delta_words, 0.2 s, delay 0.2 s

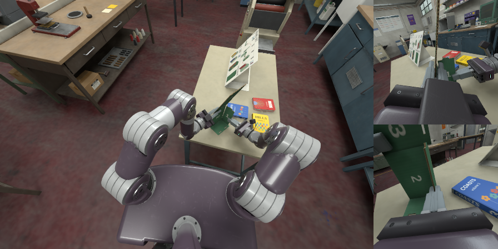R 280 763 487, -62 17 76, 77 0 63, 2. L 175 648 477, 78 0 63, 58 41 -71, 11. Base. Camera 1627, 0 86 51, 100 0 0

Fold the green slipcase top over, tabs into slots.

R down 1 tipaway 0 close 2 L right 10 down 7 near 15 tipaway 18 tipleft 14 close 1 B500500500
